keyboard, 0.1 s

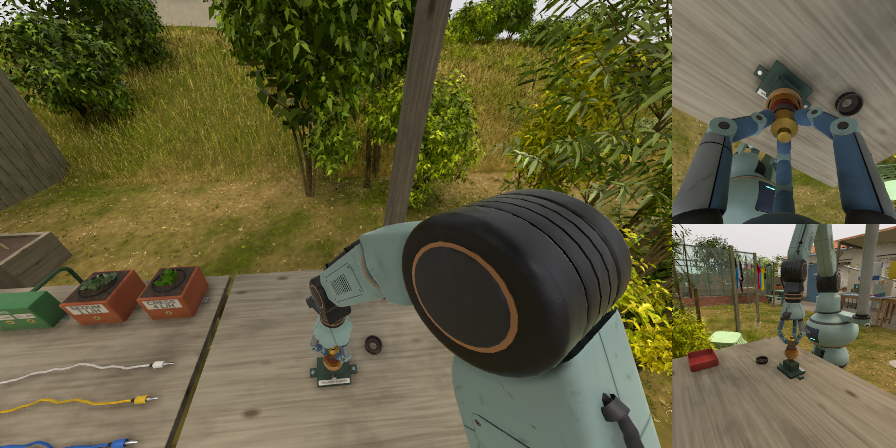R -8 636 303, 0 100 0, 98 0 21, 26, tips 0 -21 147, 19 11 146, -18 10 146. Base. Camera 1576, 0 59 81, 100 0 0

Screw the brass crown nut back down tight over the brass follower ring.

> e6 x15
